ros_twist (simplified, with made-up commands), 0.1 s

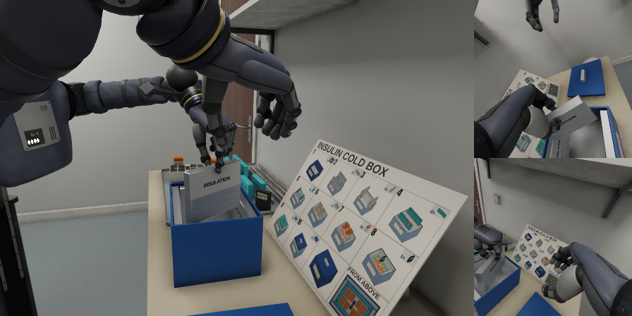R 684 -309 370, -5 47 -88, 78 57 26, 44, tips 15 17 124, 21 76 125, 4 76 125, -13 76 121, -27 79 109. L 598 -87 246, 10 -8 -99, -78 61 -13, 7, tips 15 -32 124, 16 -62 125, 7 -45 62, -11 -43 56, -22 -42 51. Base. Camera 723 -670 435, -12 95 -27, 99 13 2

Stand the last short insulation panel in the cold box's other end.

right_twist: {linear: {x: 0.000, y: 0.000, z: 0.000}, angular: {x: 0.00, y: 0.00, z: 0.00}}
right_gripper: {position: 0.043}
right_thumb: {thumb_x: 0.000, thumb_y: 0.000, thumb_z: 0.000}
right_index: {index_x: 0.000, index_y: 0.000, index_z: 0.000}
right_middle: {middle_x: 0.000, middle_y: 0.000, middle_z: 0.000}
right_ring: {ring_x: 0.000, ring_y: 0.000, ring_z: 0.000}
right_little: {little_x: 0.000, little_y: 0.000, little_z: 0.000}
left_twist: {linear: {x: 0.002, y: -0.012, z: -0.155}, angular: {x: -0.14, y: -0.08, z: -0.29}}
left_gripper: {position: 0.000}
left_thumb: {thumb_x: 0.000, thumb_y: 0.000, thumb_z: 0.000}
left_index: {index_x: 0.000, index_y: 0.000, index_z: 0.000}
left_middle: {middle_x: 0.000, middle_y: 0.000, middle_z: 0.000}
left_ring: {ring_x: 0.000, ring_y: 0.000, ring_z: 0.000}
left_little: {little_x: 0.000, little_y: 0.000, little_z: 0.000}
cmd_vel: {linear: {x: 0.000, y: 0.000}, angular: {z: 0.00}}
